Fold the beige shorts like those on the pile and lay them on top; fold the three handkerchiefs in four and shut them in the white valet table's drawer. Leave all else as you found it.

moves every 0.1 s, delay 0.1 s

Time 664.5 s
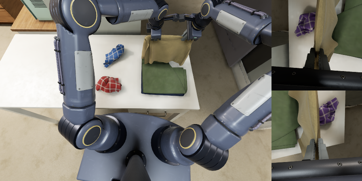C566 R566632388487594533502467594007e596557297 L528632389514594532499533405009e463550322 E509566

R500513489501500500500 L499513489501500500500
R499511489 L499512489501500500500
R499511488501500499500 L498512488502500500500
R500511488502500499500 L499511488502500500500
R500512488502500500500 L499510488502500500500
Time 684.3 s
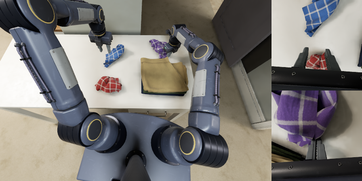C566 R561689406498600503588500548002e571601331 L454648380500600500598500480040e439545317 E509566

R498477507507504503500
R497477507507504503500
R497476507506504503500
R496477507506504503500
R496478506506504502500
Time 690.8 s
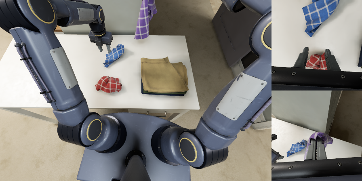C566 R517573404472571565592499540002e568542296 L454648381500600500598500480040e439545317 E509566

hold
hold
E496492
E486470
E473445
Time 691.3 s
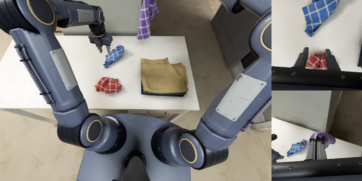C565 R516573404471571565591499541002e568542296 L453648380500600500598500481040e439546316 E508565

E466432
E471442
hold
hold
hold
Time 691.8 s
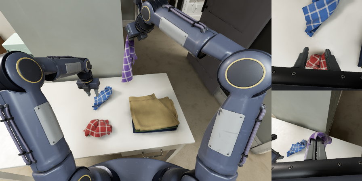C549 R493578401463571560585499553002e559547301 L434653368500600500600500494040e428550303 E500549

hold
hold
hold
hold
hold
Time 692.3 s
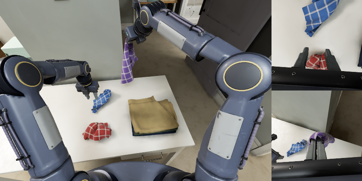C549 R492578400463571560585499553002e559547301 L434653368500600500600500495040e428550303 E500549

hold
B500503500
B499509502
B499518503
B499528505
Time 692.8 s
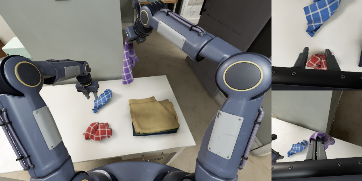C549 R492578400462570560585500553002e558547301 L433653368500600500600500495040e427550303 E500549

B498536506
R497499499 B497544507
B497549508
B497556509
B496562511
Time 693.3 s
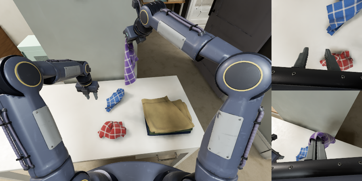C549 R492578400462570560585500553002e561547301 L433653368500600500600500495040e431550303 E500549

B495567511
B495570512
B496571512
B496573513
B495572512
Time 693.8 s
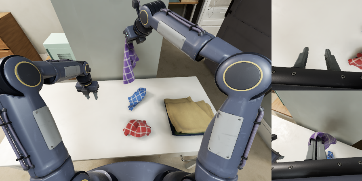C549 R492578400463570560585499553002e563547301 L434653368500600500600500495040e432550303 E500549

B495570512
B496567511
B496563511
B496558510
B497554509
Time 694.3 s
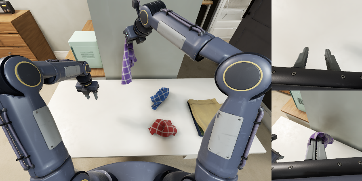C549 R492578400463571560585499553002e559547301 L434653368501600500600499495040e429550303 E500549

B497548508
B498541507
B498533505
B499524504
B499515503
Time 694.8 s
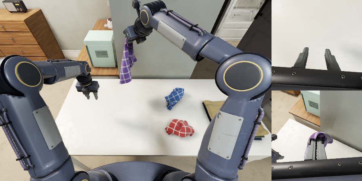C549 R492578401463571560585499553002e561547301 L434653368500600500600500495040e430550303 E500549

hold
hold
hold
B500500500
hold
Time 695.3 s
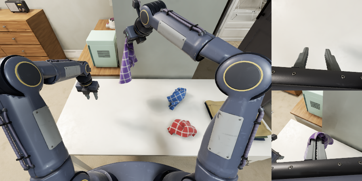C549 R492578401463570560585500553002e558547301 L434653368500600500600500495040e428550303 E500549

hold
hold
hold
hold
hold
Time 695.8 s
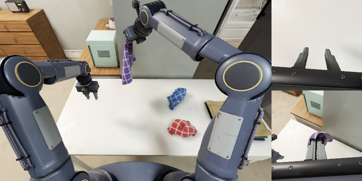C549 R492578401463571560585499553002e559547301 L434653368500600500600500495040e428550303 E500549

hold
hold
hold
hold
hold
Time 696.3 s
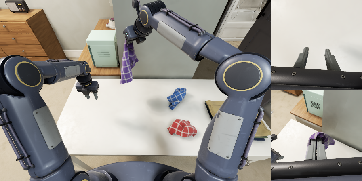C549 R492578400463571560585499553002e559547301 L434653368500600500600500495040e428550303 E500549

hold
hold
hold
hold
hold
